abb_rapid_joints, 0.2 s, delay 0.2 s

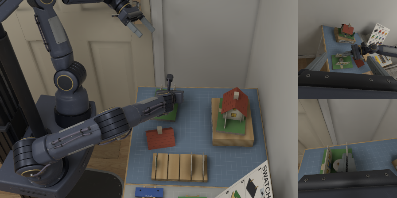R joints -24 71 24 72 19 22 97, 471 311 872, 1 81 -59, 100 4 7, 2. L joints 2 -16 -52 106 40 70 106, 333 433 1094, 76 -43 -48, -23 -87 43, 110. Torso joints 456. Base. Camera 697 -864 2136, -19 65 -74, 97 22 -6
T_ROB_R: MoveAbsJ [-23.6,71.0,23.8,72.4,19.2,21.6,96.7], vmax, fine, tool0;
T_ROB_R: g_MoveTo 2.0;
T_ROB_L: MoveAbsJ [1.7,-15.8,-51.9,105.5,40.3,70.0,106.0], vmax, fine, tool0;
T_ROB_L: g_MoveTo 110.0;
Set_torso [455.7];
Set_base [0.0,0.0,0.0];

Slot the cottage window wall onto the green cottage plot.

T_ROB_R: MoveAbsJ [-23.2,71.7,24.2,72.7,19.2,20.9,96.0], vmax, fine, tool0;
T_ROB_R: g_MoveTo 0.0;
Set_base [0.0,-0.2,0.0];
